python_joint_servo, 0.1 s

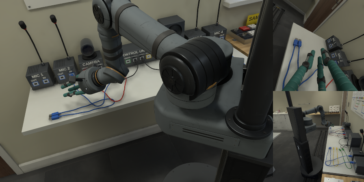R joints -88 116 70 106 -14 -71 111, 623 17 851, 89 6 -45, 44 5 90, 27. Torso joints 767. Base. Camera 0 520 1389, 38 -68 -63, -91 -40 -11
arm.servo_j([-1.532, 2.028, 1.216, 1.853, -0.247, -1.232, 1.939])
arm.gripper.move(0.027)
torso.move(0.767)
base.move(0.000, 0.000, 0.000)

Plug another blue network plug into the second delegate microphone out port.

arm.servo_j([-1.462, 2.045, 1.237, 1.848, -0.504, -1.256, 1.954])
